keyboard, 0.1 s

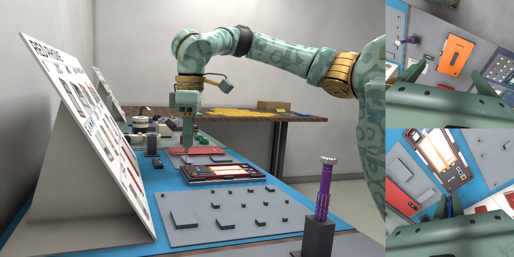R -5 142 626, 0 100 0, -12 0 -99, 13. L 231 -13 150, 0 100 0, 40 0 -91, 110. Base. Camera 221, 1 18 98, 100 -5 0

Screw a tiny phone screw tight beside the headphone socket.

R> e10 x13
